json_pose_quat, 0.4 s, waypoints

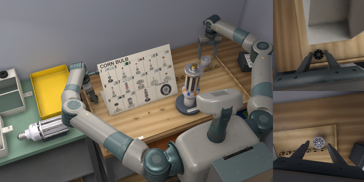R 748 -418 81, 0 0 -100, -27 -96 0, 81. L 755 315 25, 0 -21 -98, -100 1 0, 57. Base. Camera -465 514 1468, 61 -23 -76, -38 -93 -2
{"right": {"position": [0.748, -0.418, 0.081], "rotation": [0.000, -0.991, 0.135, 0.000], "gripper": 0.081}, "left": {"position": [0.755, 0.315, 0.025], "rotation": [0.075, 0.701, -0.705, 0.074], "gripper": 0.057}, "base": [0.000, 0.000, 0.000]}

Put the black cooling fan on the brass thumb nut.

{"right": {"position": [0.748, -0.419, 0.080]}, "left": {"position": [0.749, 0.317, 0.042], "gripper": 0.041}}
